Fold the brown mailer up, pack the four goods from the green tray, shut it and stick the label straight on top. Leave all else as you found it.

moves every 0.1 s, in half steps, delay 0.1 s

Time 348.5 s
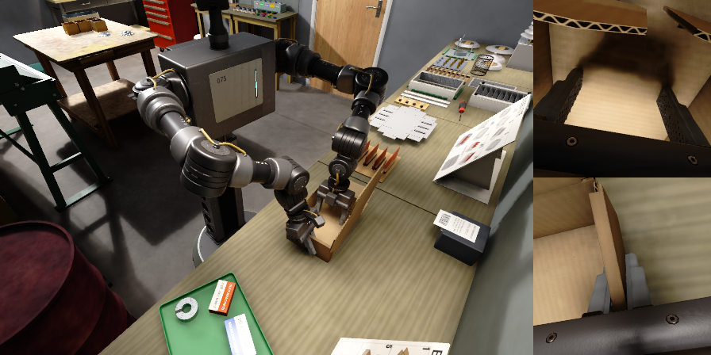C542 R536692376536589472440500420009e471596362 L554694412492599489580500440079e585601468

hold
hold
R511530493493500489500 L504484498
R508520494497500495500 L504446498502500501503
R507518495 L505406494
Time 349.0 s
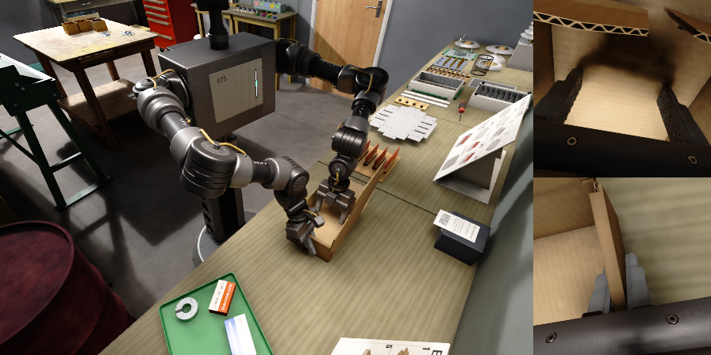C542 R536692375536589472440500420009e470596362 L554691412492599489580500440080e585599469

L508390499
L522404518e518428528
L539428540
L557466563
R507518495495500493500 L562498569
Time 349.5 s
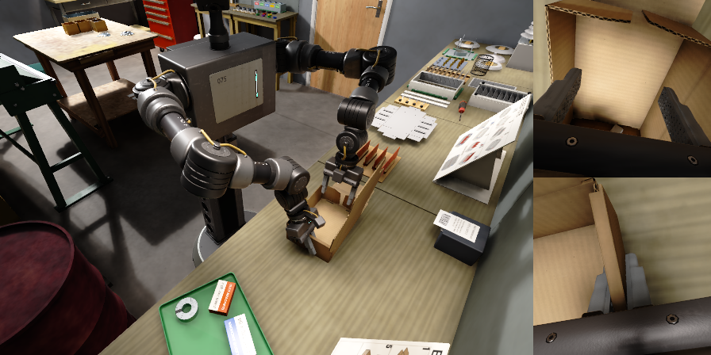C542 R536692375536589473440500420009e471596362 L560671418492599489580500440082e591585478

L548530552
R507518495495500493510 L525546526
R507518495496500492505 L507544504
R507514495 L504530495500500500496
R505500494e500494500 L501518496
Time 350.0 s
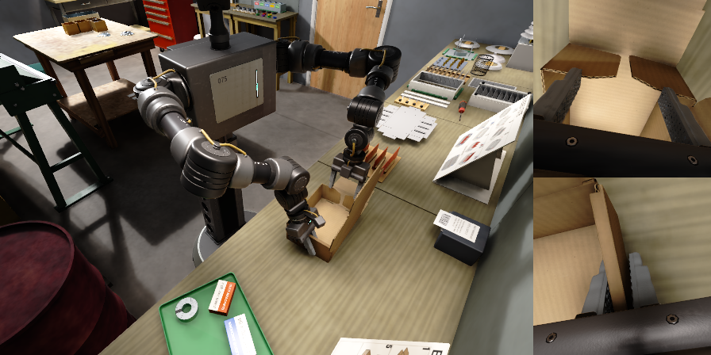C542 R536691376537589473440501420014e470596362 L565677425492599489580500440079e596589485

R505484494e503480500 L503518497500500500474
R507482495495500496500e502484501 L504520498
L502522501
hold
hold
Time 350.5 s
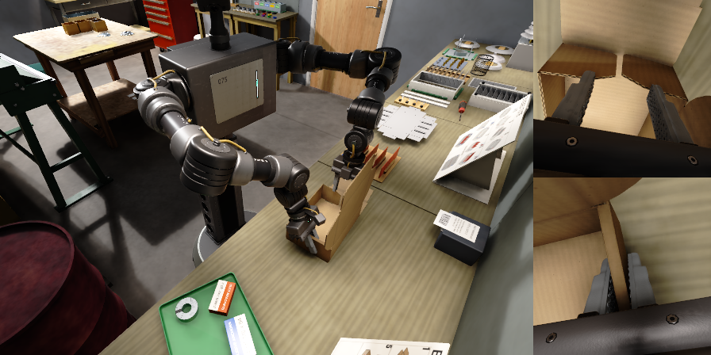C542 R537688375538588471440500420014e470593362 L566678425493599487580498440057e596590485

R501502498
hold
R501502498500500500494
hold
hold
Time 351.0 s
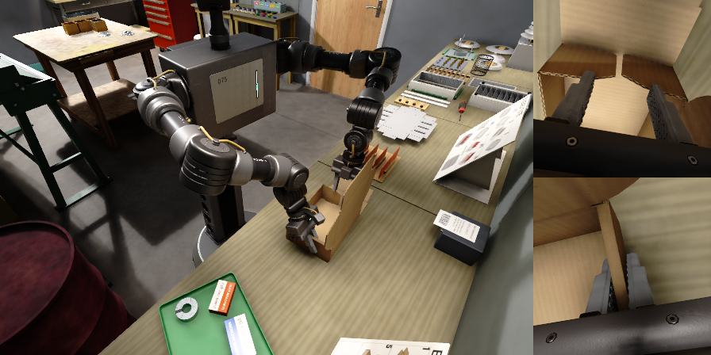C542 R537688375539587471440500420010e470593362 L566678425493599487580498440057e596590485

hold
R503504500
R503512500500500500497
R503524500
R503542500
R503558500
R505560497495502496506
